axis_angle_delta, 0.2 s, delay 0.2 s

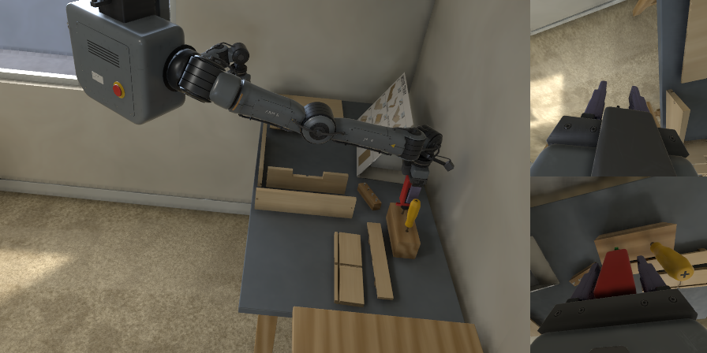R 504 -725 163, 0 0 -100, -81 -58 0, 64. L 617 125 105, -1 0 -100, 18 -98 0, 42. Base. Camera -853 -1128 1192, 64 47 -61, 63 -77 8

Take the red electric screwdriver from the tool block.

right position: 0.0 0.0 0.0; gripper: 3.6
left position: 0.0 0.0 0.0
base: 0.0 0.0 0.0
